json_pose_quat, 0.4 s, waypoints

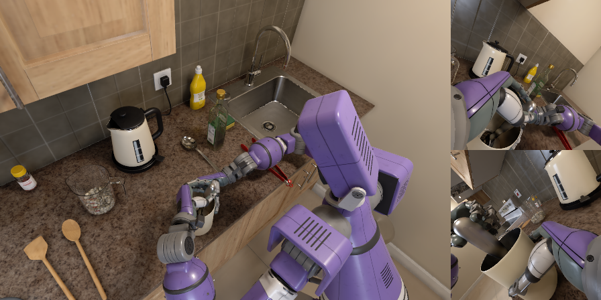R 411 270 81, -48 83 -29, 87 50 -1, 96, tips 16 -14 122, 21 99 126, 5 97 126, -12 96 121. L 387 254 195, -1 -92 -40, -100 5 -8, 20, tips 14 -27 124, 22 -61 126, 3 -62 125, -13 -61 122. Camera 76 569 894, 43 -50 -76, -67 -74 10
{"right": {"position": [0.411, 0.270, 0.081], "rotation": [0.516, -0.403, -0.696, -0.295], "gripper": 0.096, "thumb": [0.016, -0.014, 0.122], "index": [0.021, 0.099, 0.126], "middle": [0.005, 0.097, 0.126], "ring": [-0.012, 0.096, 0.121]}, "left": {"position": [0.387, 0.254, 0.195], "rotation": [0.373, 0.560, -0.621, 0.401], "gripper": 0.020, "thumb": [0.014, -0.027, 0.124], "index": [0.022, -0.061, 0.126], "middle": [0.003, -0.062, 0.125], "ring": [-0.013, -0.061, 0.122]}}

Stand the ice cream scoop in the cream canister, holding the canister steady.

{"right": {"position": [0.411, 0.271, 0.081], "rotation": [0.515, -0.402, -0.697, -0.296], "gripper": 0.082, "thumb": [0.014, -0.007, 0.123], "index": [0.021, 0.094, 0.127], "middle": [0.005, 0.096, 0.126]}, "left": {"position": [0.387, 0.258, 0.169], "rotation": [0.373, 0.561, -0.622, 0.399], "gripper": 0.005, "thumb": [0.016, -0.068, 0.105], "index": [0.019, -0.035, 0.113], "middle": [0.004, -0.050, 0.121], "ring": [-0.012, -0.052, 0.118]}}
